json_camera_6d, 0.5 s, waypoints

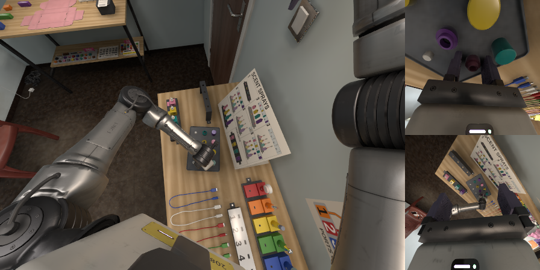R 154 -317 293, 0 13 99, 91 41 -5, 94. L 4 148 726, 0 36 93, 65 71 -27, 42. Base. Head 24 69. Camera 750, 0 -36 -93
{"right": {"position": [0.154, -0.317, 0.293], "rotation": [0.415, -0.902, 0.115, 0.910, 0.412, -0.052], "gripper": 0.094}, "left": {"position": [0.004, 0.148, 0.726], "rotation": [0.764, -0.602, 0.233, 0.646, 0.714, -0.272], "gripper": 0.042}, "base": [0.000, 0.000, 0.000], "head": [0.415, 1.201]}

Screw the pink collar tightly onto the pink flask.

{"right": {"position": [0.154, -0.317, 0.293], "rotation": [0.415, -0.902, 0.115, 0.910, 0.412, -0.052], "gripper": 0.094}, "left": {"position": [0.004, 0.148, 0.726], "rotation": [0.764, -0.602, 0.233, 0.645, 0.714, -0.273], "gripper": 0.000}, "base": [0.000, 0.000, 0.000], "head": [0.415, 1.201]}
